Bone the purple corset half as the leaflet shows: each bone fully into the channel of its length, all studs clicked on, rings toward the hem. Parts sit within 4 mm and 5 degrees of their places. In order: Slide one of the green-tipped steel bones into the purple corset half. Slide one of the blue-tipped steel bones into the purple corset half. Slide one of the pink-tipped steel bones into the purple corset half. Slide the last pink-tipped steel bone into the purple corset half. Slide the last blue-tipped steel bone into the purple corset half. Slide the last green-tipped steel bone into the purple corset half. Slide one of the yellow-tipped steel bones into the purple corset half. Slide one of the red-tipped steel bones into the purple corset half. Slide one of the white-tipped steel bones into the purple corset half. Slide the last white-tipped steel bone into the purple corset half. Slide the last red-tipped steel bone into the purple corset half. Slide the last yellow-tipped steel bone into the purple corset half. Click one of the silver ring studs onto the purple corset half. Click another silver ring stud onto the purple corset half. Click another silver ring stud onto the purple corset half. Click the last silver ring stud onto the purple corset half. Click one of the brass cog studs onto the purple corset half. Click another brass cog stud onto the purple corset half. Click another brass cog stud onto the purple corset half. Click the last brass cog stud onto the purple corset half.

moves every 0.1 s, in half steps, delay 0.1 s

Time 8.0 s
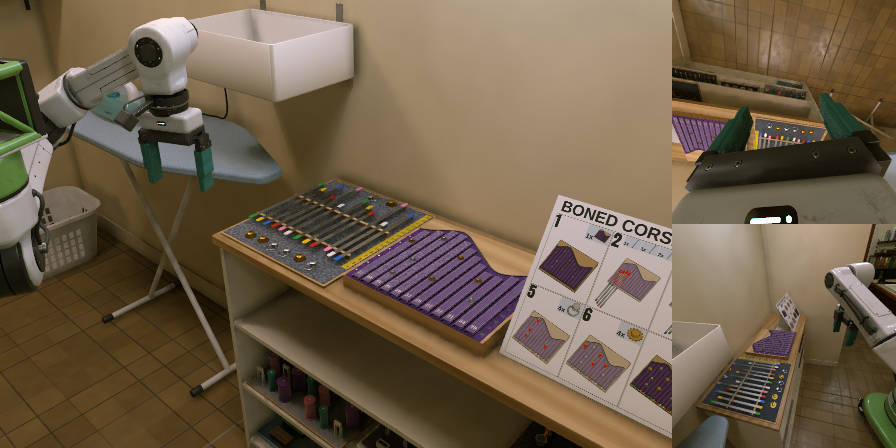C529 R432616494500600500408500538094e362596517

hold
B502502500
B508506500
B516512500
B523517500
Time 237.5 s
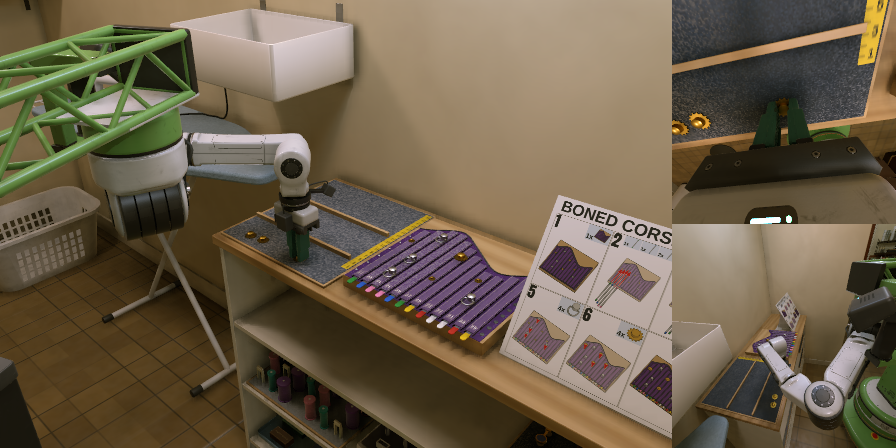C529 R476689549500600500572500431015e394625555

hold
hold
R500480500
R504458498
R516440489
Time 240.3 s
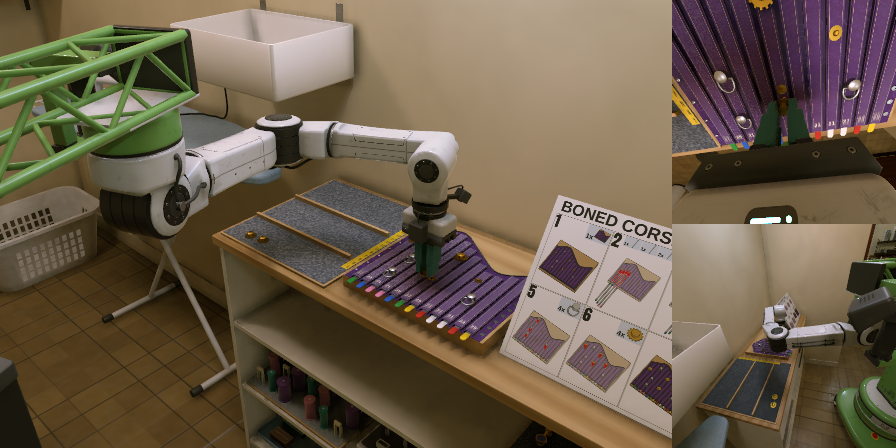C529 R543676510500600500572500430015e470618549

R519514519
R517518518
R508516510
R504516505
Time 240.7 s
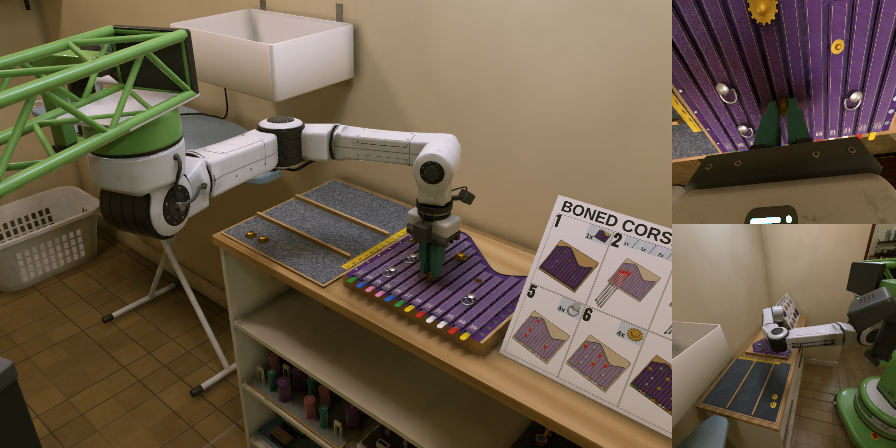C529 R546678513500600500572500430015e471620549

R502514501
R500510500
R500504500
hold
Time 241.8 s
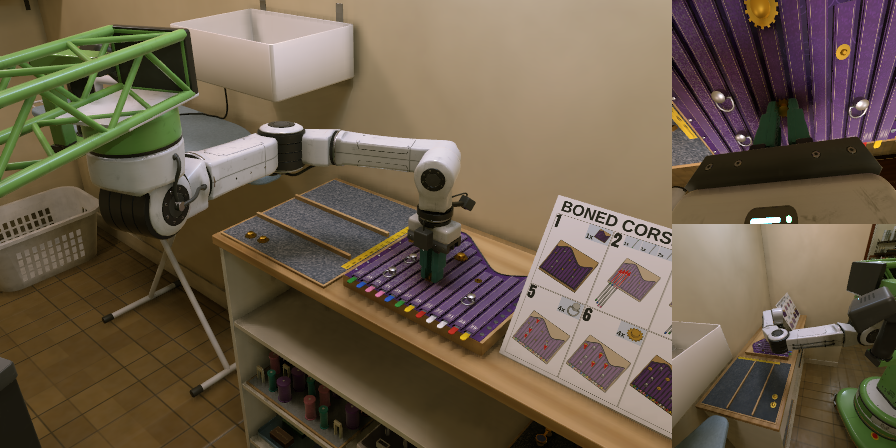C529 R546682513500600500572500430015e471622548

R499510502e496498502
R499500502
R500494500
R500490500
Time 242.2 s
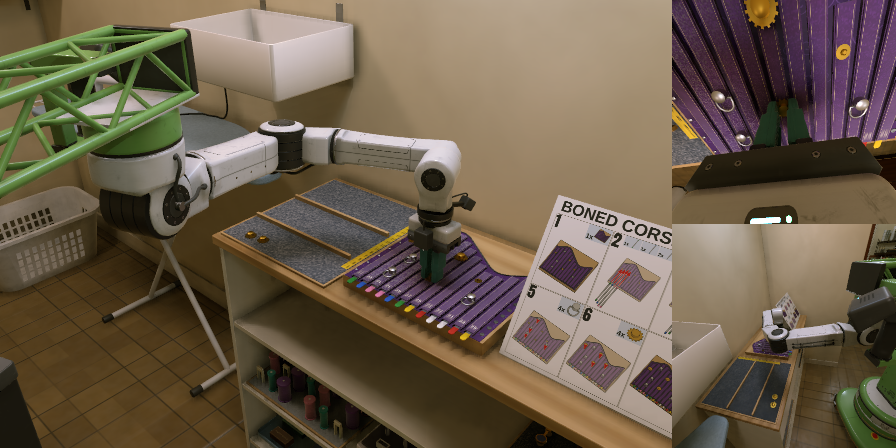C529 R546682513500600500572500430015e471621548

R500488500
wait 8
R500490500
hold
hold
R499490502500500500510
R499490502500500500507
hold
hold
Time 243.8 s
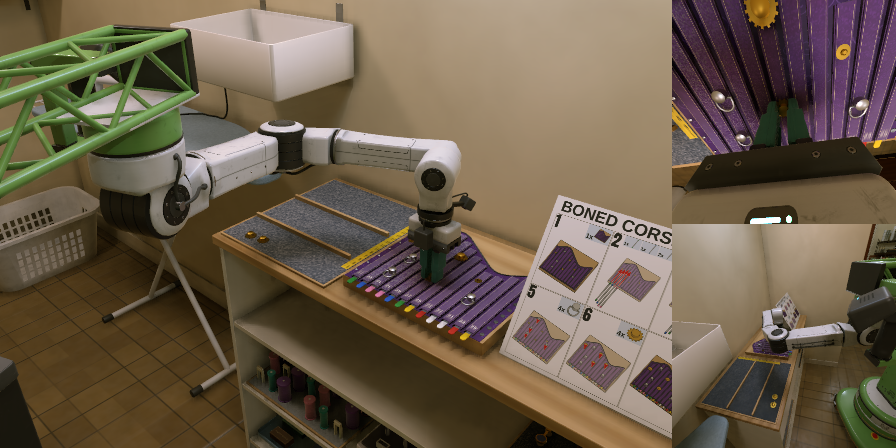C529 R546680513501600500572500430023e471621548

hold
hold
hold
hold
hold
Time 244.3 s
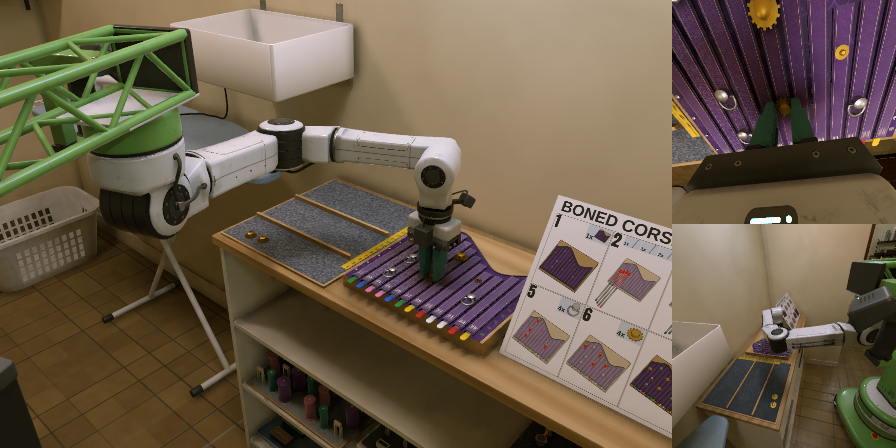C529 R546680513500600500572500430022e471620549

R491486504
R476474511
R447478531
R419492546500500500512e419498538
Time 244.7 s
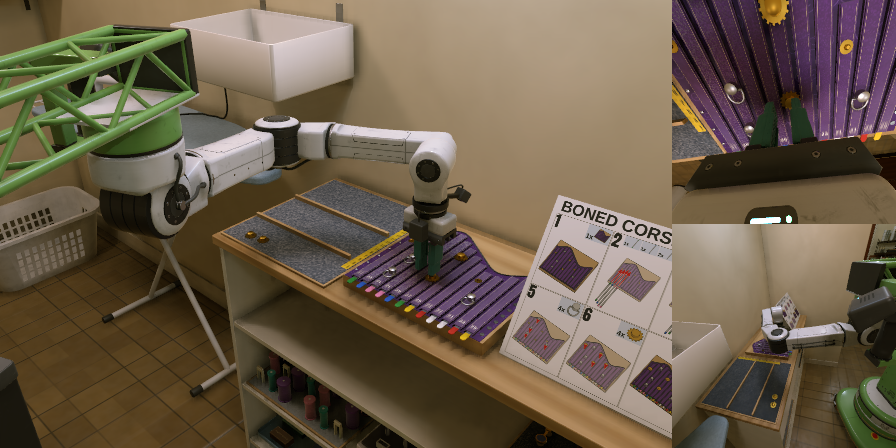C529 R543677515500600500572500430022e469619550

R404498555e401496541
R402500554e391496537
R401500556e392502529
R401500556e389502522
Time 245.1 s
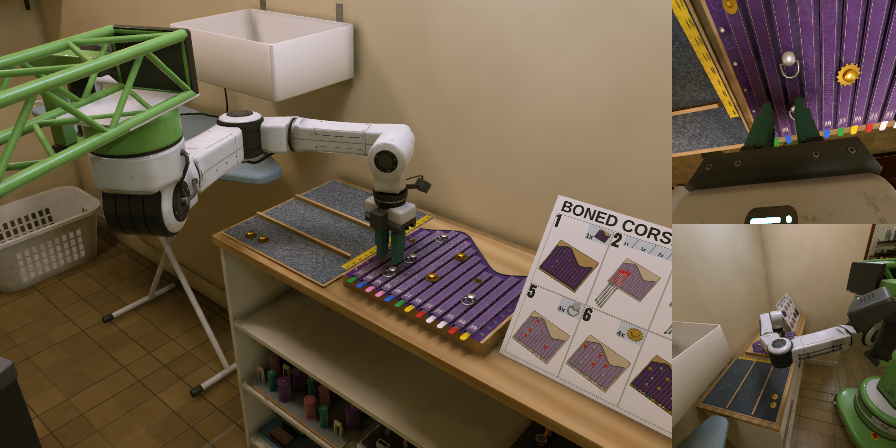C529 R523677526501600500572499430034e449619558

R401500556e389498515
R401498556e386496508
R401498556e388496500
R401500556499498502500e391498493
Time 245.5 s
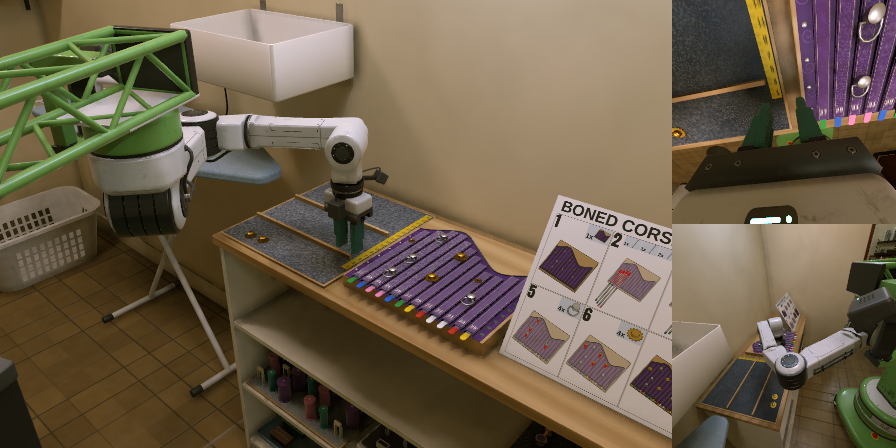C529 R499677540501600500572499430034e419619561

R401500556e391498485
R401498556e391498478
R401500556e395504471
R401500556e399518465
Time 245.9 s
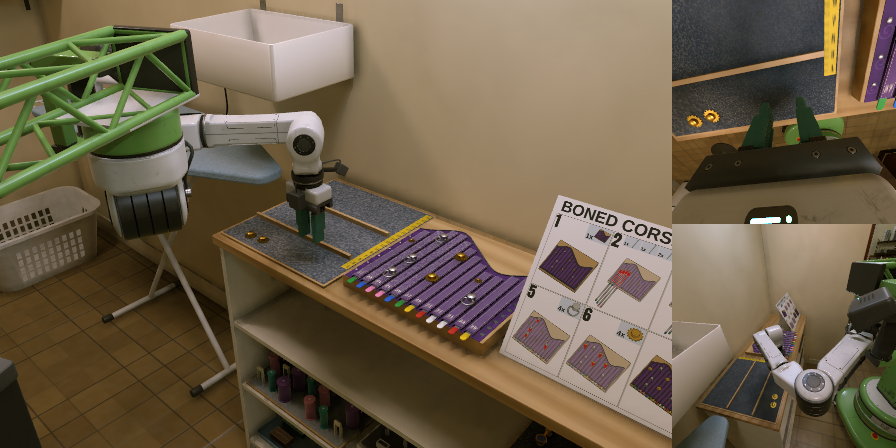C529 R481677550501600500572499431034e401618559

R401500556e405524459
R402500554e412518456
R407502553e421504457
R417510545e435500461
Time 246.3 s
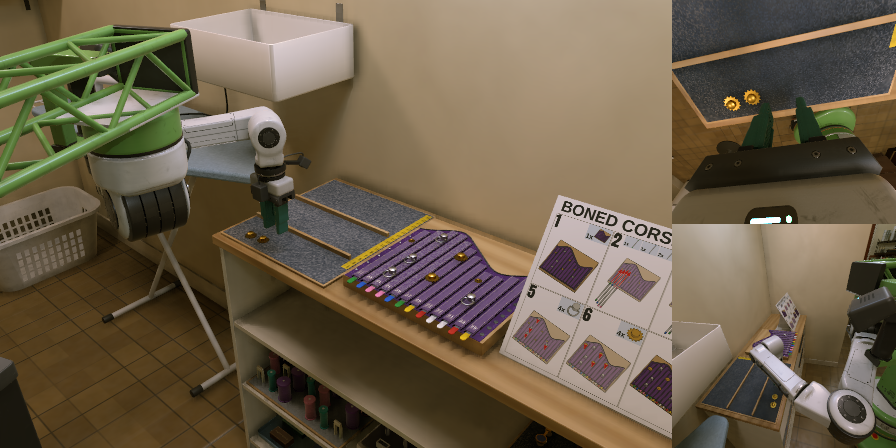C529 R458677563501600500572499431034e377622548

R446524530e464504475
R475532513e481500488
R493524503502500501500
hold
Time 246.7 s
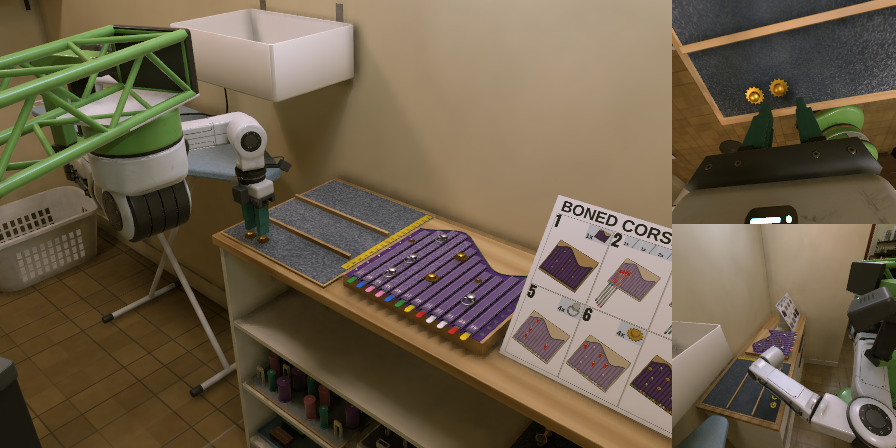C529 R451682567500600500572499431034e371623544

hold
hold
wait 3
R509508513500500500492
R516518524
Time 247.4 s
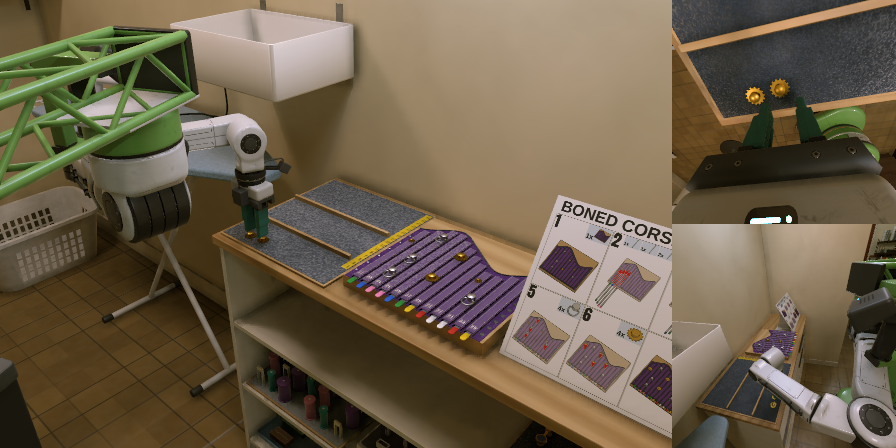C529 R451683567500600500572500431034e371622544

R515528521
R508528510
R502522504
R501512503
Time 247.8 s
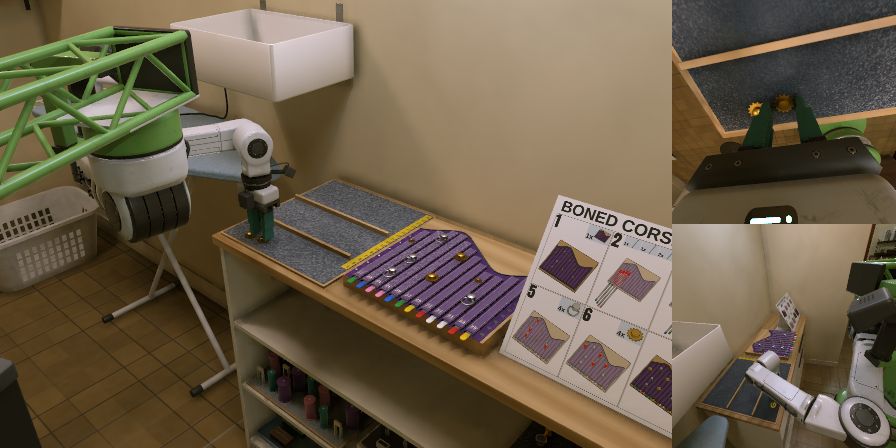C529 R453688571500600500572500431034e374625546

R500506500
hold
hold
R500498500500500500474
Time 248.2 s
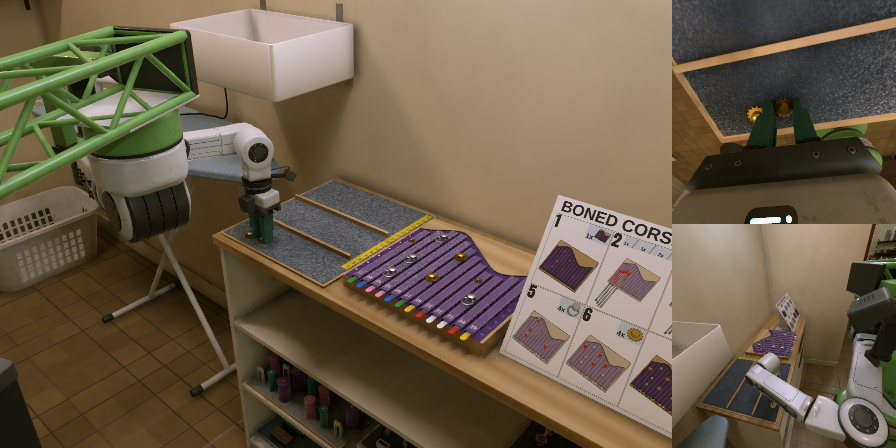C529 R453689571500600500572500431026e375626546

hold
hold
hold
hold
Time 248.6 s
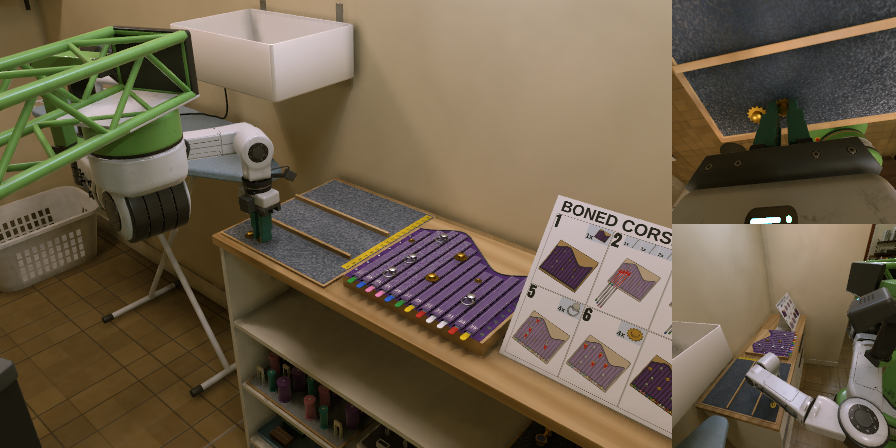C529 R453689571500600500572500431015e375626546

hold
R500480500
R503460499
R518442495
R538438489
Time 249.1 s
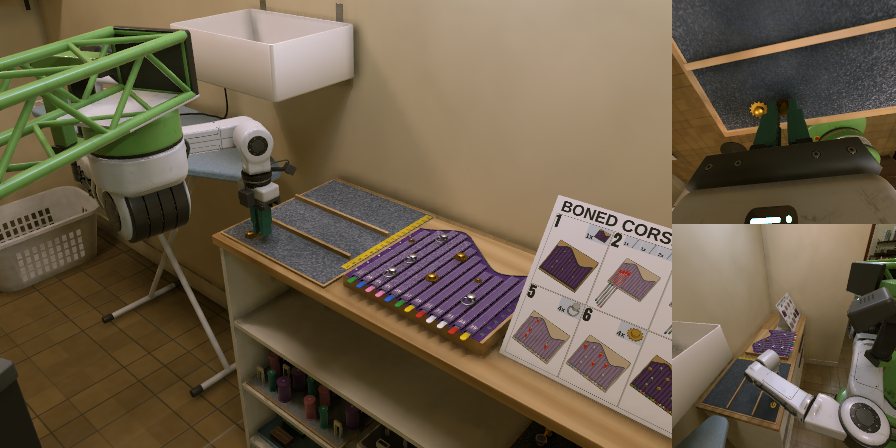C529 R455682571500600500572500431015e375623547

R567458481
R589482476
R601496474
R603498473
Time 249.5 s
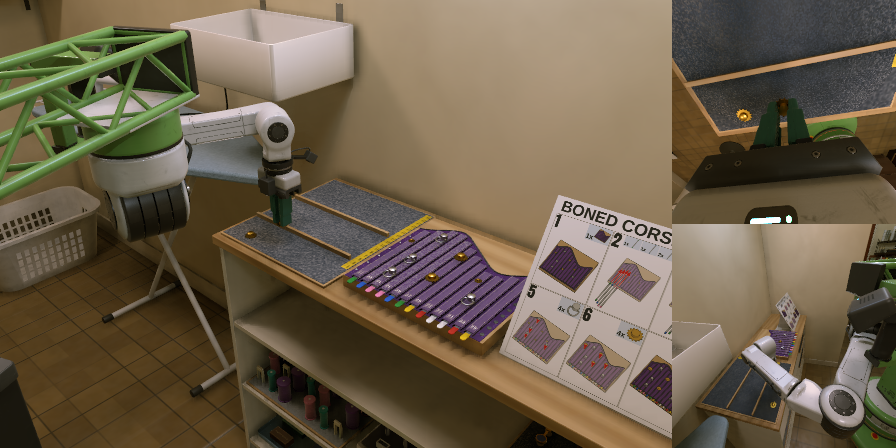C529 R469677567500600500572500431015e385621552

R601498472
R601498472
R603498473
R603498473e597494514
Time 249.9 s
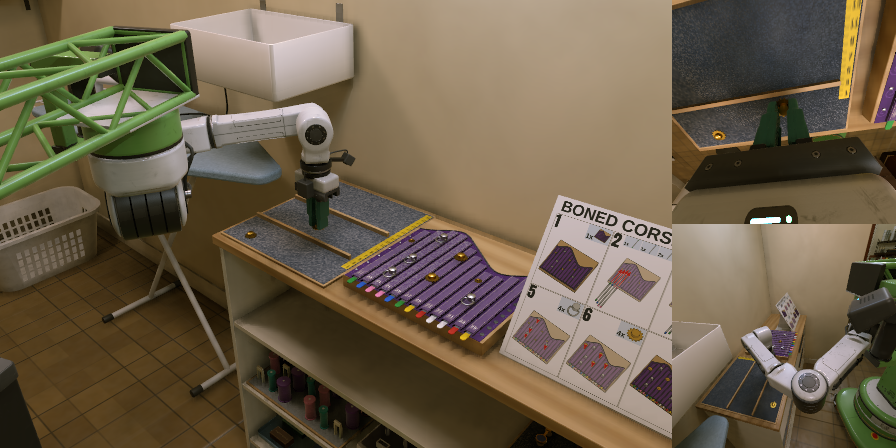C529 R490676561499600500572500431015e405622559

R603498473e596492509
R601498474e598494503
R601498474e602500496
R601498472e601498490
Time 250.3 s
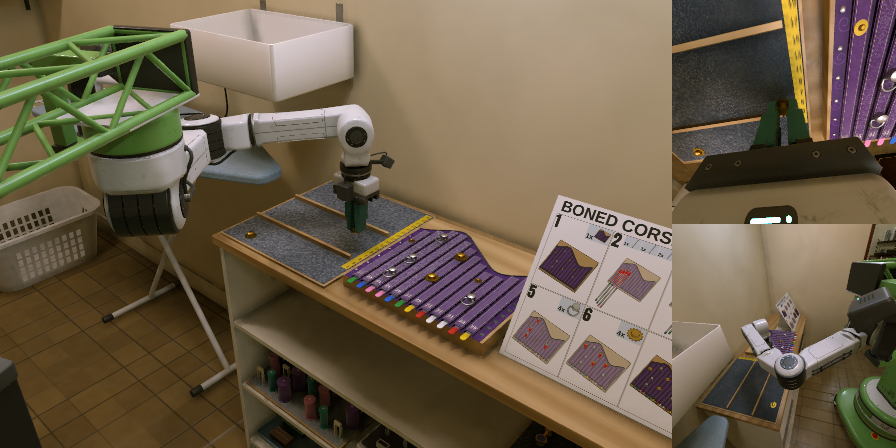C529 R512676556500600500572500431015e427621561

R598498472e597494486
R594496474e590494481
R574496481e573492482
R552500485
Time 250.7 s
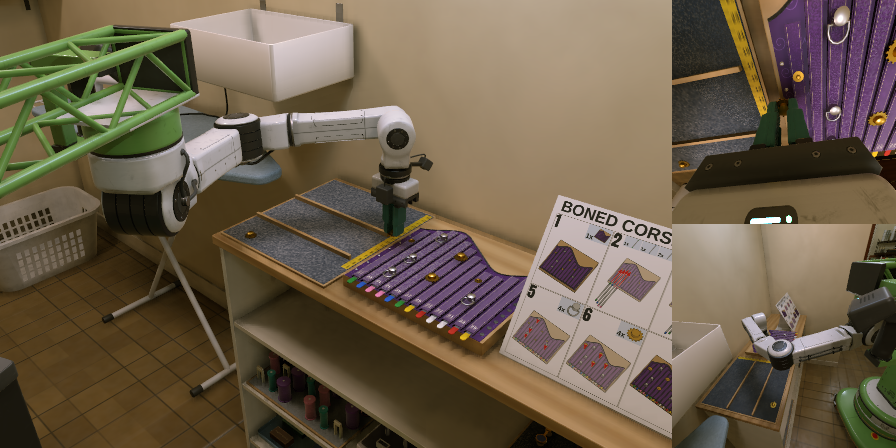C529 R532676550499600500572500431015e448620558

R525500494
R508500498
hold
hold
hold
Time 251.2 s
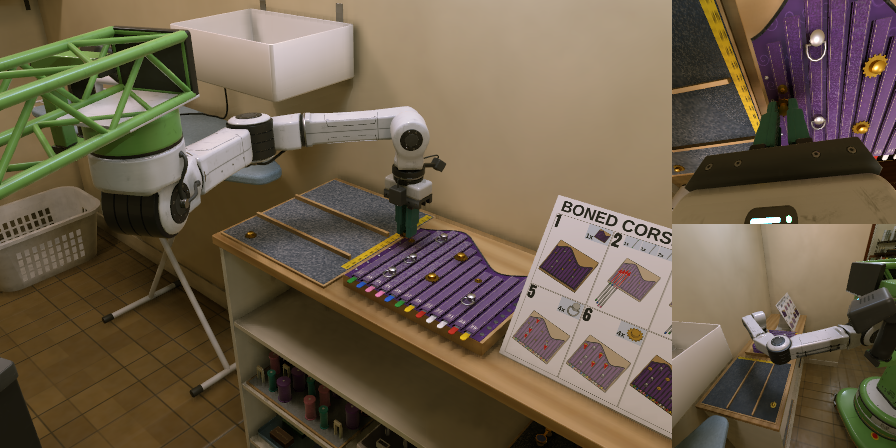C529 R537676549500600500572500431015e455619556

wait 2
R511506509
R520514517
R518518516
R511516512
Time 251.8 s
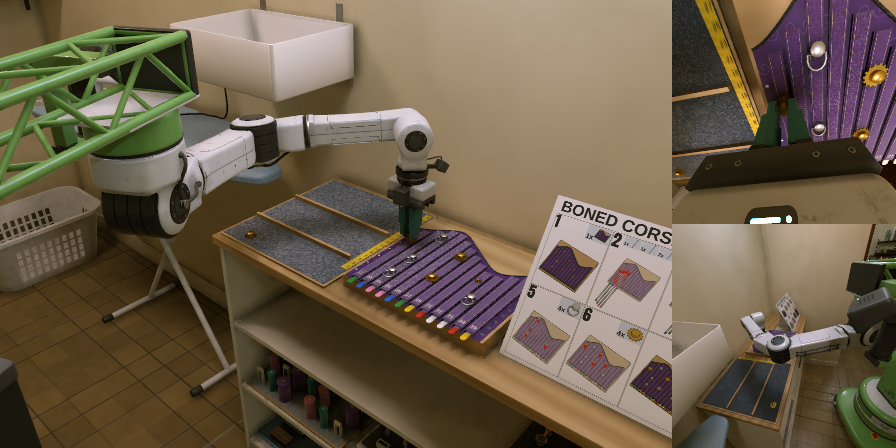C529 R539678551500600500572500431015e456620555

R506516506
R501514503
R498508499
hold
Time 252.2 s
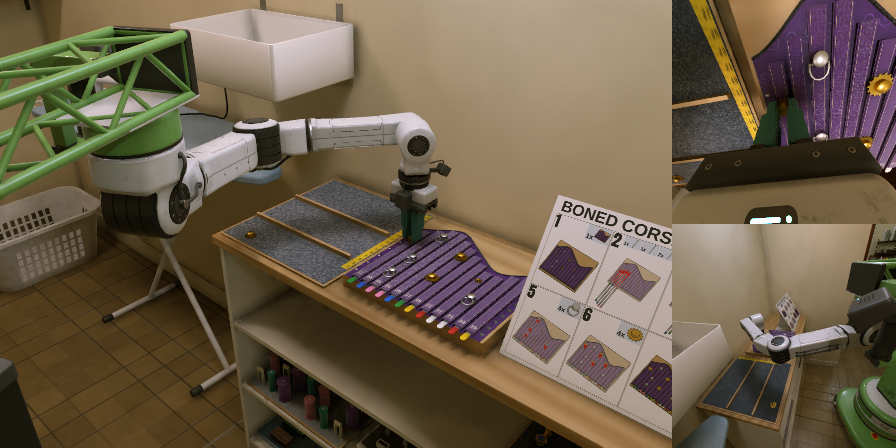C529 R540680552500600500572500431015e458622555

R500504500
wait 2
R500508500
R500514500
R500520500
R500524500
hold
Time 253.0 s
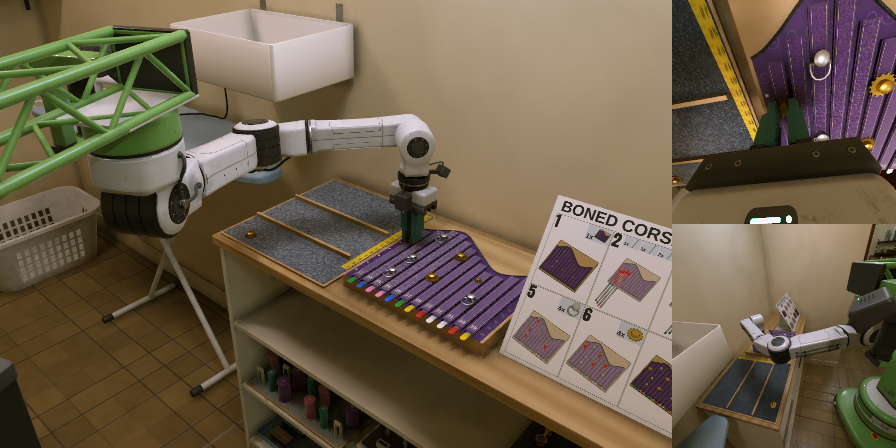C529 R540682552500600500572500431015e458623555

hold
R500510500
R500500500
R500494500
R500490500
R500488500
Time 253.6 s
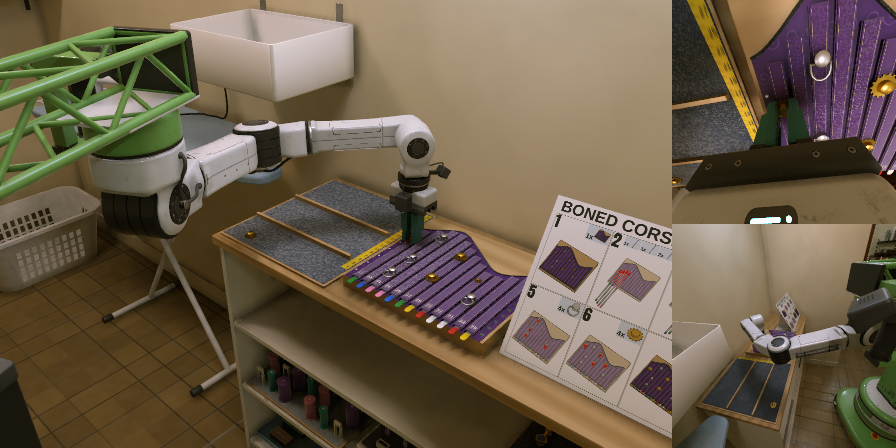C529 R540682552500600500572500431015e458623555

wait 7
R500490500
R500492500
hold
hold
R500490500500500500510
R500490500500500500507
hold
hold
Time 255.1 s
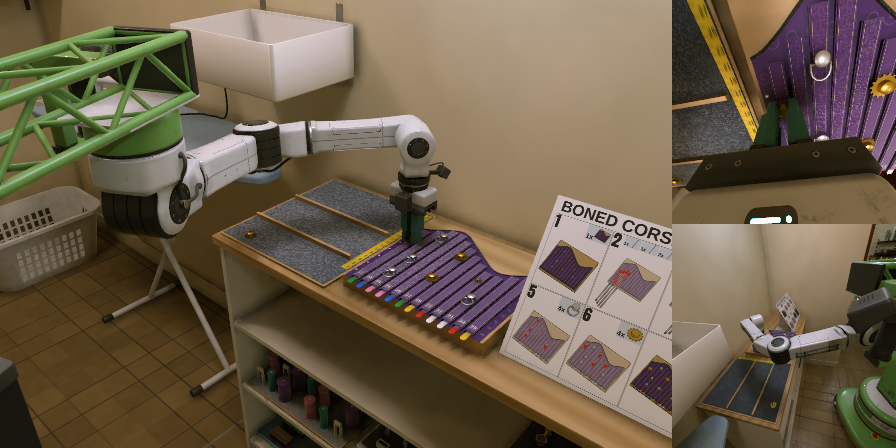C529 R540682552500600500572500431015e458623555

hold
hold
hold
hold
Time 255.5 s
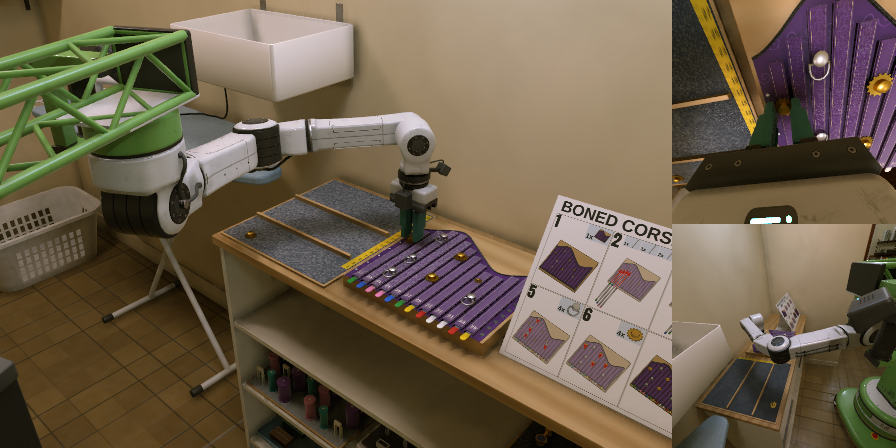C529 R540680552500600500572500431022e458622555

hold
hold
R489486502
R472474506
R437476514e437488521
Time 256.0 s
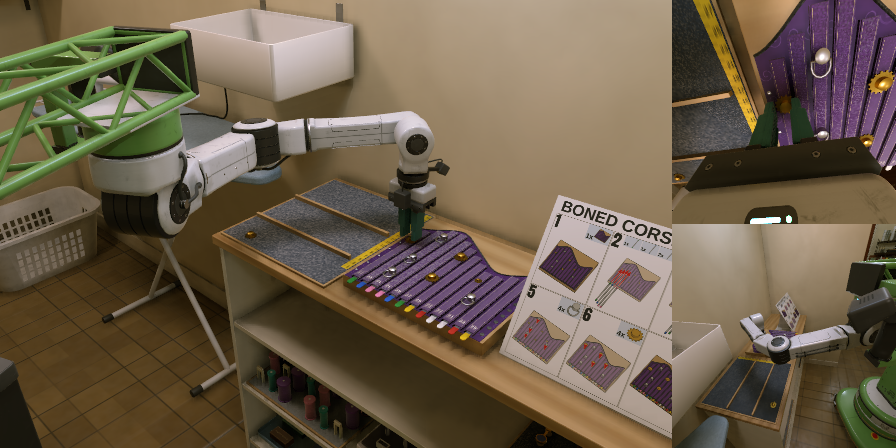C529 R539679553500600500572500431022e457622555

R407492519500500500512e407494527
R390498525e390500525
R388500524e389504518
R385500524e385504510
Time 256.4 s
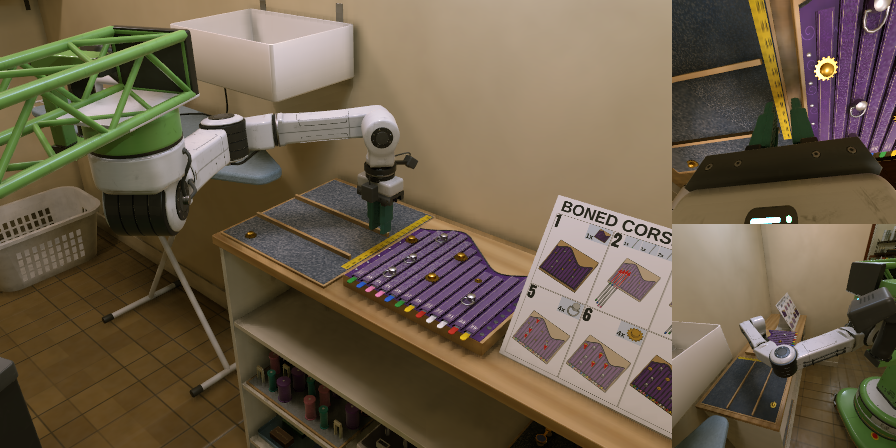C529 R520677557500600500572500431022e440621560

R385500524e385504503
R385500524e387506495
R385500524e389502489
R385500524e389498482
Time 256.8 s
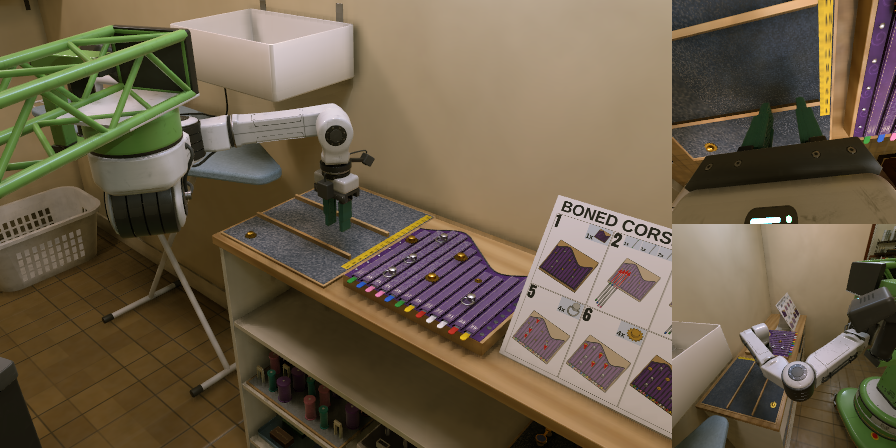C529 R496677562500600500572500431034e416622561

R387500525
R388498524
R388500524
R386500523e400496456
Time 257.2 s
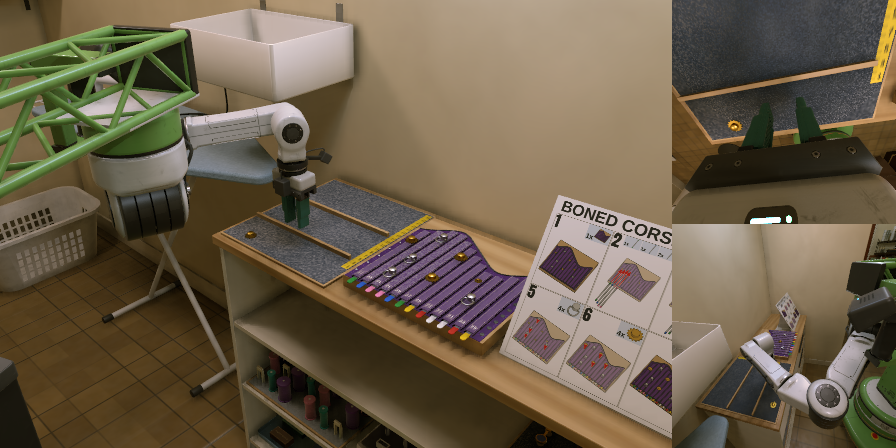C529 R469677568500600500572500431034e387622553

R388500524e406506450
R393502522e419516449
R406510521e431514452
R437522514
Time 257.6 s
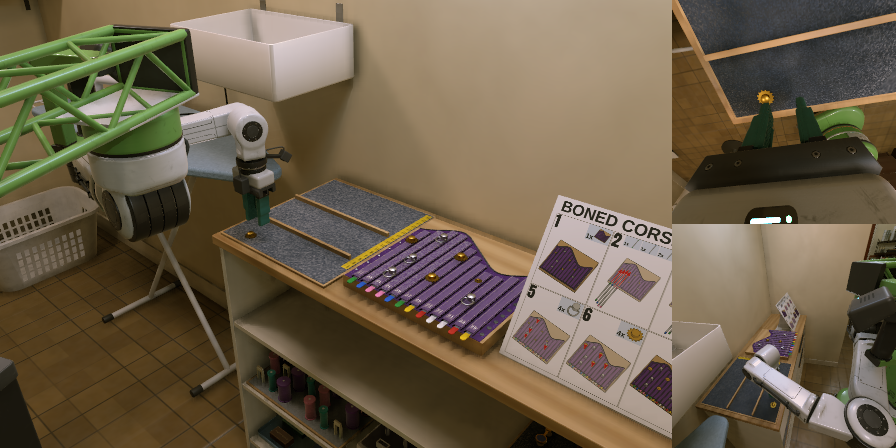C529 R449678572500600500572500431034e373624545

R470532507
R493526500
hold
hold
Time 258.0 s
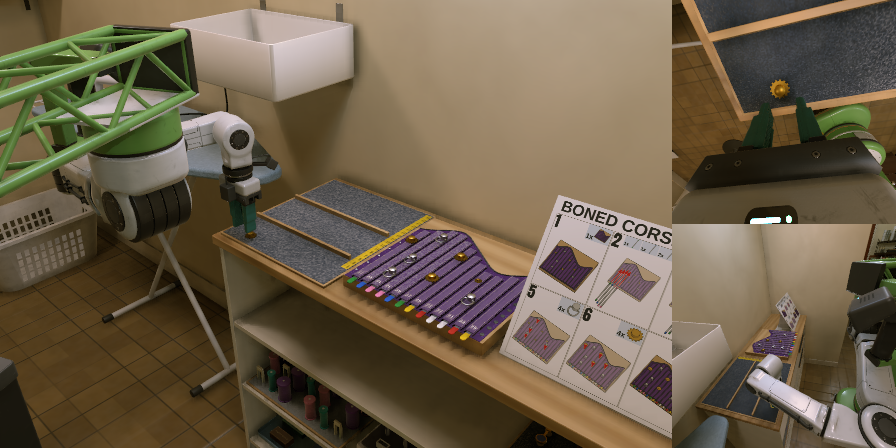C529 R443683573500600500572500431034e367627540

hold
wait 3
R509508513500500500492
R516518524
R513526520
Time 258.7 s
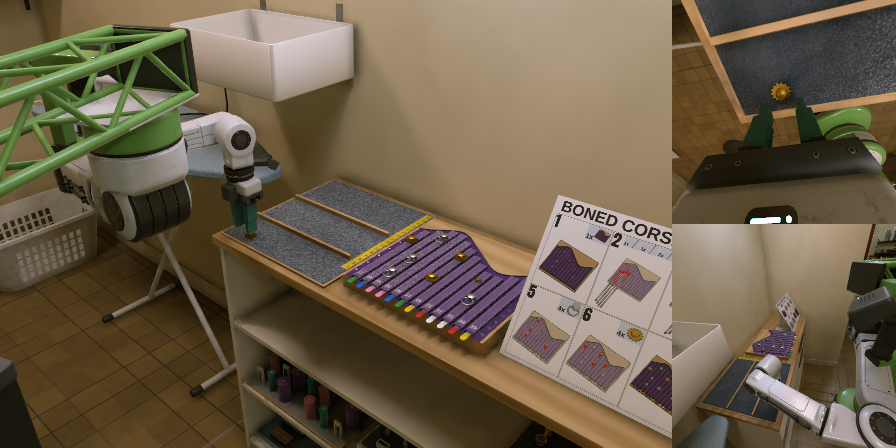C529 R444684575500600500572500431034e368627541

R506528509
R502522504
R502514501
hold
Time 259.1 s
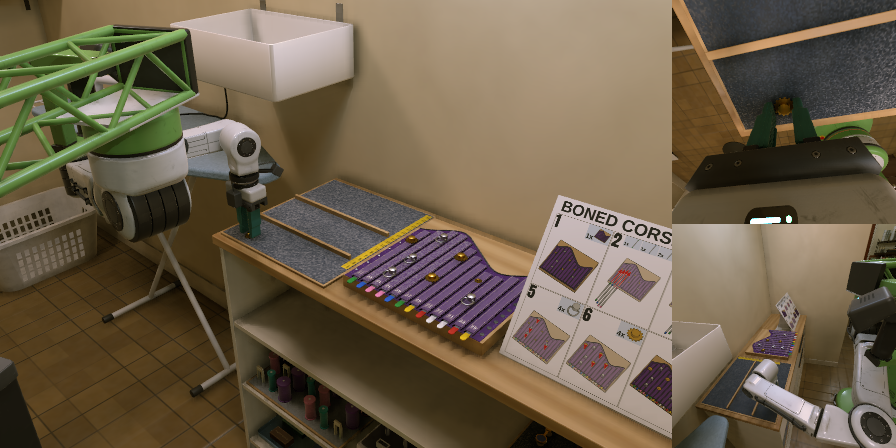C529 R445689577500600500572500431026e370630542

hold
hold
R498498499500500500474
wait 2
R500500500
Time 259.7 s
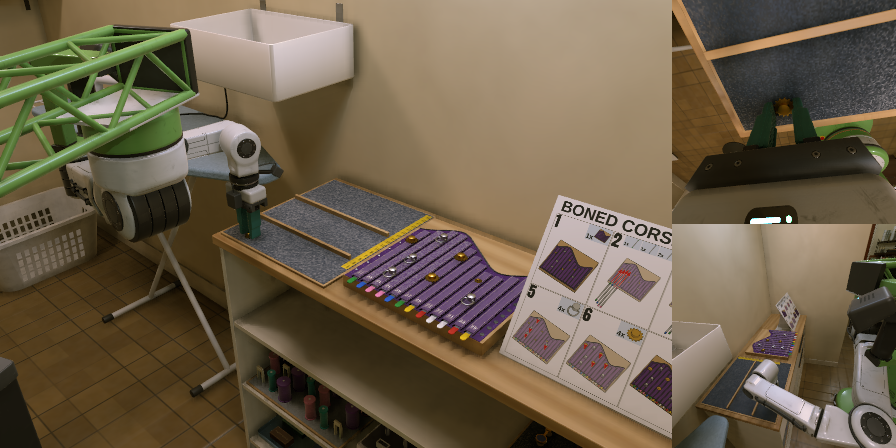C529 R445689577500600500572500431022e370630542

hold
hold
hold
hold
R500478500
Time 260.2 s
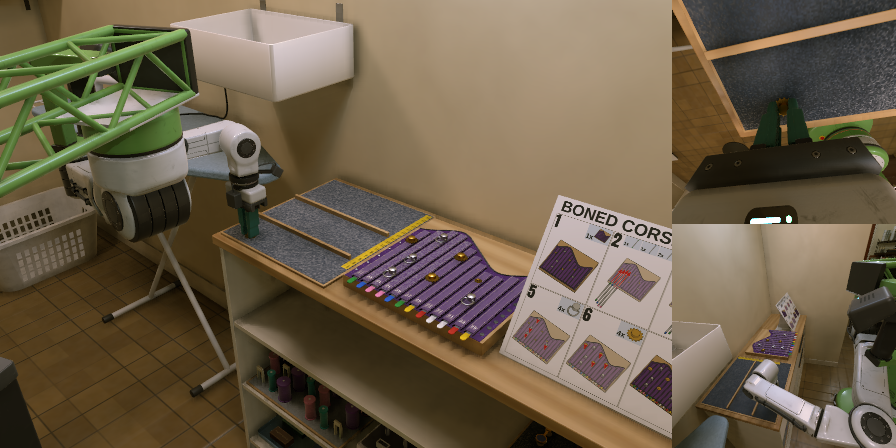C529 R445689577500600500572500431014e370630542

R504456498
R521440490
R541442476e521464523
R568460460
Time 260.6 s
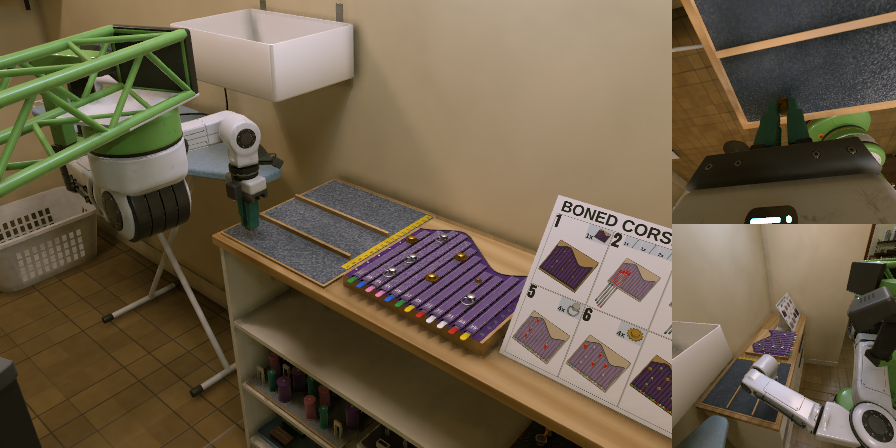C529 R448680576500600500572500431014e372625545

R587484449
R596498445
R596500445
R597498443e584500536
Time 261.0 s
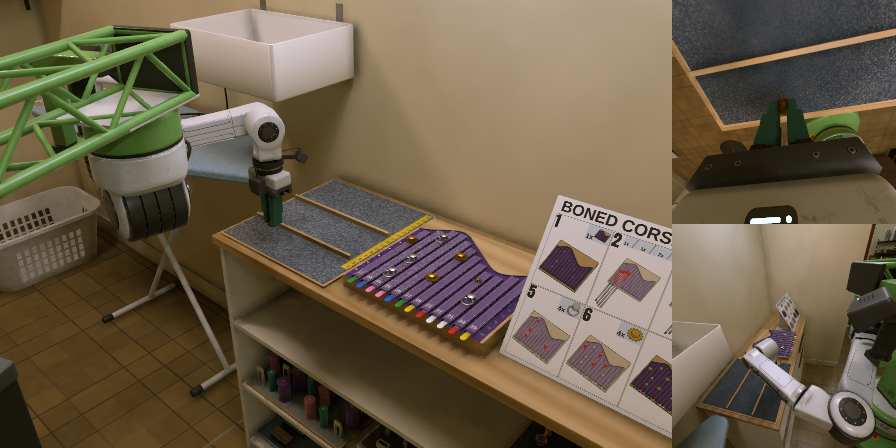C529 R463677567500600500572500431014e382624551

R597498443e590498533
R596498442e593500528
R596500445e597504523
R596498445e600502518
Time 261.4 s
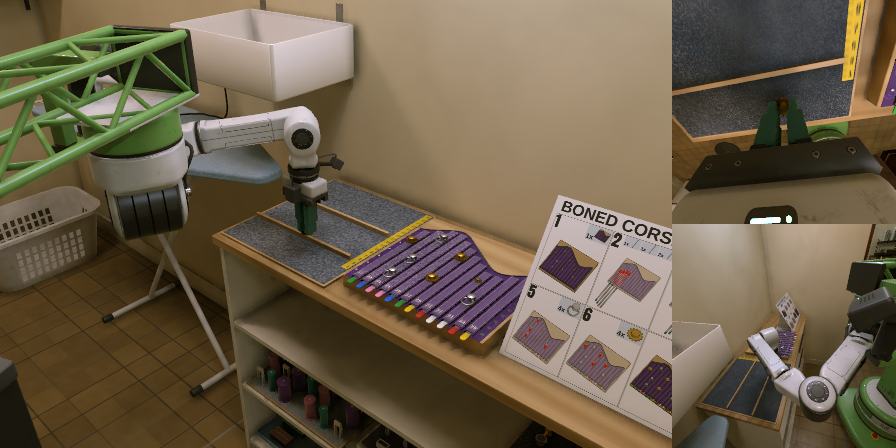C529 R483676555500600500572500431014e401624558

R597498443e606502513
R596498442e607498506
R596500442
R596498445
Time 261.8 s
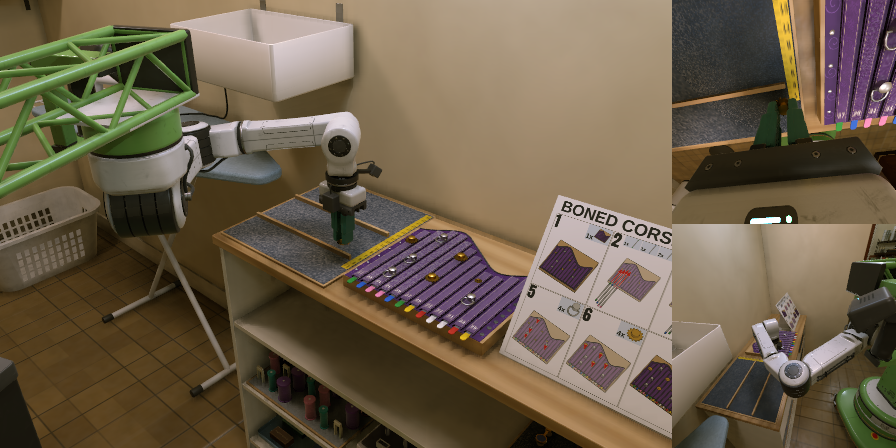C529 R506676541499600500572500431014e429624561

R596498445
R596498445
R596498442e604492474
R596498442e600488469
